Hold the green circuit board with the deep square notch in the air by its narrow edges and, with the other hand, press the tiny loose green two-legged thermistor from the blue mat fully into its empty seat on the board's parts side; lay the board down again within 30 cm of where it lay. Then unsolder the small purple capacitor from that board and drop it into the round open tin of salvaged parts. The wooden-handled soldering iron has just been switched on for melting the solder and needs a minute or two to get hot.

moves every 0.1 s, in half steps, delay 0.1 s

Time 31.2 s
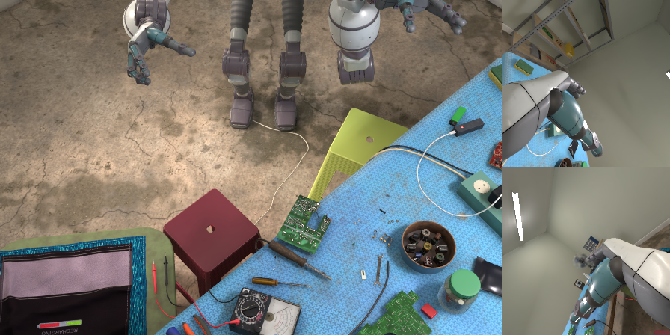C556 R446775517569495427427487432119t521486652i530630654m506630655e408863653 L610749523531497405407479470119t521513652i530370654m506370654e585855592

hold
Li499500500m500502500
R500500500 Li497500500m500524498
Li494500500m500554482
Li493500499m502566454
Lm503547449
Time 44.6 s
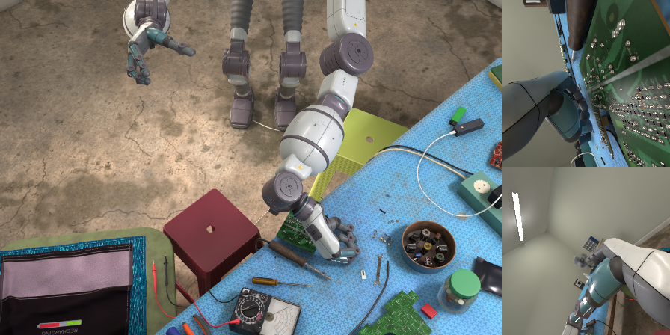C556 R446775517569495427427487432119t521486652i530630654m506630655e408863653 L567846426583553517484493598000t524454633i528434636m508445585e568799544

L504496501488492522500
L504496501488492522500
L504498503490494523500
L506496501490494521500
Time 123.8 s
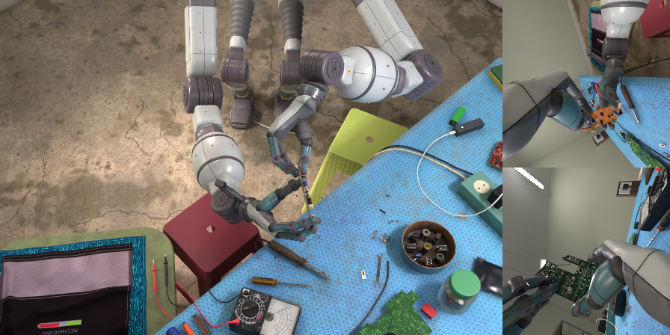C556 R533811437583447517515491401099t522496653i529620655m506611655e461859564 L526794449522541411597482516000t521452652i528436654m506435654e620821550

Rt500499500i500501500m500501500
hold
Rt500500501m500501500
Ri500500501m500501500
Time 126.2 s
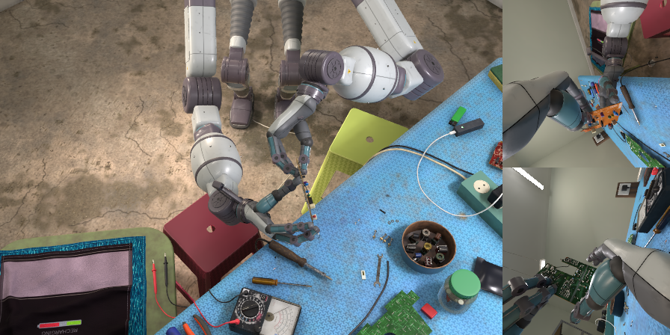C556 R530813436584449517515492401119t521486652i530630653m506631654e458858564 L526794449522541411597482516000t521452652i528436654m505436654e620821550

R484484499505498529500
R486474500504498533500e409466484
R488476500504500535500
R488478498504500535500
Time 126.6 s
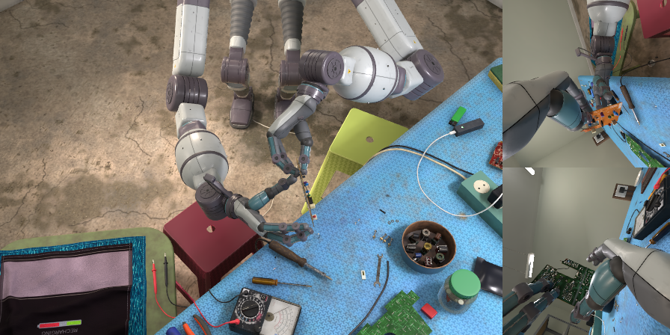C556 R527810436592465516517498401119t521486652i530630653m506631654e441852561 L526794449522541411597482516000t521452652i528436654m505436654e620821550

R490478500506500536500 L500500500
R490476500506500536500
R490478500504500533500
R494486499502500521500
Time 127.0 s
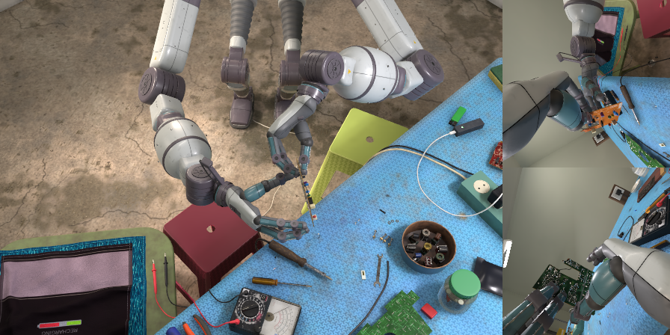C556 R525807436598489515516506401119t521486652i530630653m506631654e426840557 L526794449522541411597482516000t521452652i528436654m505436654e620821550

hold
R500502498500498502500
hold
hold
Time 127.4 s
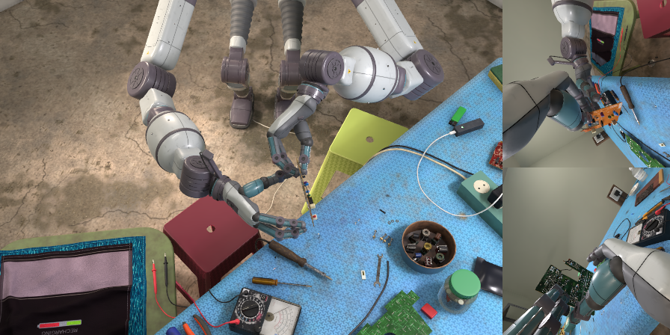C556 R525806435599495516516508402119t521486652i530630653m506631654e424837556 L526794449522541411597482516000t521452652i528436654m505436654e620821550

hold
hold
R502502500
hold
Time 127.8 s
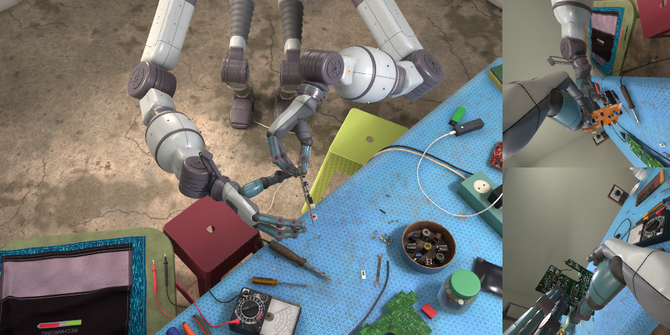C556 R525806435599495516516507402119t521486652i530630653m506631654e424838556 L526794449522541411597482516000t521452652i528436654m505436654e620821550

hold
hold
hold
Rm500497500
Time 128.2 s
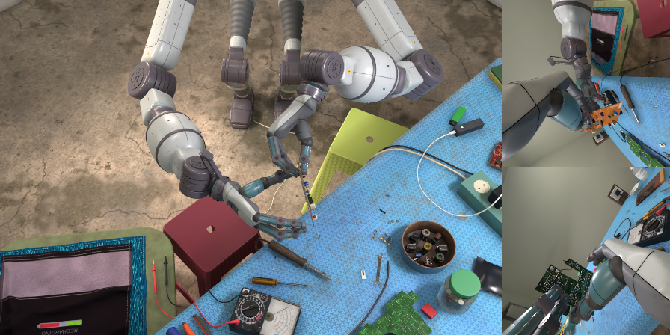C556 R525806435599495516516507402119t521486652i530630653m506631654e425838556 L526794449522541411597482516000t521452652i528436654m505436654e620821550

Ri497500500m500476498
Ri494500500m500447482
Ri493500499m502434454
Rm502453449
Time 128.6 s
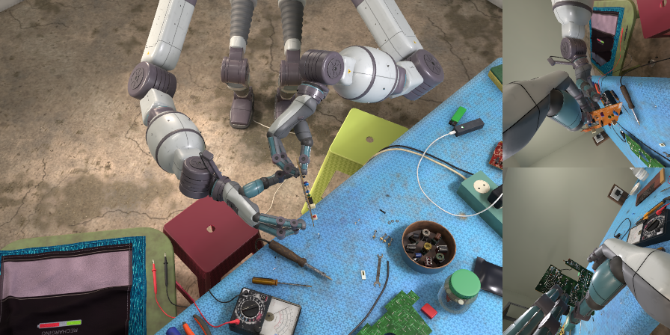C556 R525806435599495516516507402103t521486652i525630653m506588644e425838556 L526794449522541411597482516000t521452652i528436654m505436654e620821550

Rm502480464 Lt503472488m502509496
Rm501495486
Rm501498492
Rm500499494
